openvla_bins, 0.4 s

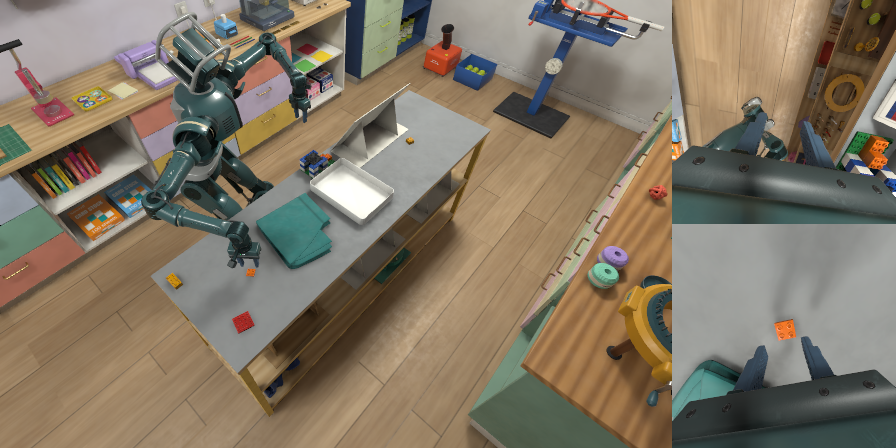R -336 154 1452, 1 60 80, -100 -5 4, 48. L -181 -548 1929, -1 61 79, 73 55 -41, 48. Base. Camera 2114, 1 -60 -80

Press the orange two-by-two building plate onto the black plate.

126 134 128 127 130 129 111 128 128 128 128 128 128 111 128 128 128
